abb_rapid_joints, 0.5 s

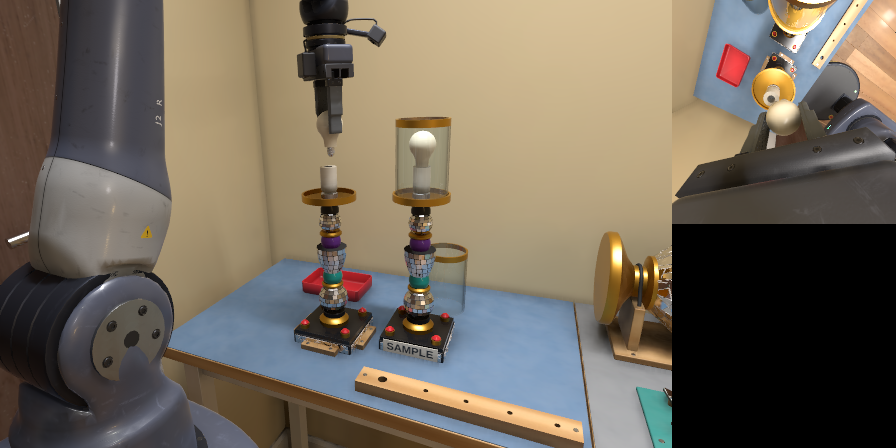R joints 0 23 60 0 97 -140, 511 -2 411, 0 0 -100, -64 -76 0, 43. Torso joints 461. Base. Camera -122 -348 458, 84 45 -29, 46 -89 -4
MoveAbsJ [0.2,22.6,60.4,-0.2,96.7,-140.0], vmax, fine, tool0;
g_MoveTo 43.2;
Set_torso [461.0];
Set_base [0.0,0.0,0.0];

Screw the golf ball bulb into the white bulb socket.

MoveAbsJ [-1.7,25.3,58.4,-0.2,95.7,-147.8], vmax, fine, tool0;
g_MoveTo 37.7;
Set_base [-0.2,0.1,0.0];
